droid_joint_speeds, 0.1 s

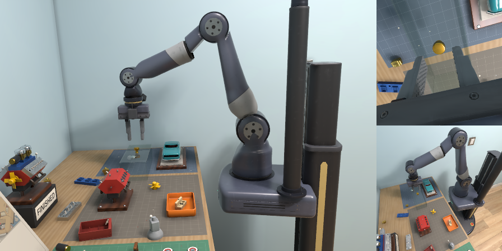R joints -3 25 87 0 67 81, 488 21 132, 0 -1 -100, -98 -21 0, 37. Torso joints 464. Base. Camera 82 1093 426, 18 -96 -22, -98 -18 -3

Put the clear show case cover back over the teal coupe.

[0.01, 0.08, 0.03, 0.00, -0.11, -0.01, 0.66, 0.000, 0.000, 0.000, 0.00]
